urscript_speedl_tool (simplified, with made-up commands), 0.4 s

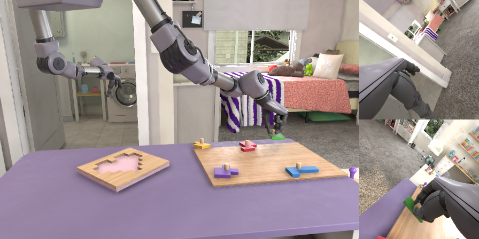R 361 342 1058, 1 100 -1, 97 0 23, 6, tips 15 37 124, 21 58 125, 5 57 125, -12 41 57, -27 38 53. L -384 286 1653, -10 94 33, -41 26 -87, 96, tips 15 12 123, 26 -105 124, 5 -106 125, -16 -106 122, -40 -102 103. Base. Camera 413, 0 27 96, 100 1 0

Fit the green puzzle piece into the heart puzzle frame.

right: speedl(in_tool([-0.088, -0.176, -0.026, 0.01, -0.01, 0.69]), a=5)
right: rq_move(255)
right: set_thumb([-0.002, 0.002, 0.000])
right: set_index([0.000, 0.000, 0.000])
right: set_middle([0.000, 0.000, 0.000])
right: set_ring([0.000, 0.003, -0.002])
right: set_little([-0.001, 0.003, -0.005])
left: speedl(in_tool([0.000, 0.001, 0.001, 0.00, 0.00, 0.00]), a=5)
left: rq_move(0)
left: set_thumb([0.000, 0.000, 0.000])
left: set_index([0.000, 0.000, 0.000])
left: set_middle([0.000, 0.000, 0.000])
left: set_ring([0.000, 0.000, 0.000])
left: set_little([0.000, 0.000, 0.000])
set_base([0.000, 0.000, 0.000])
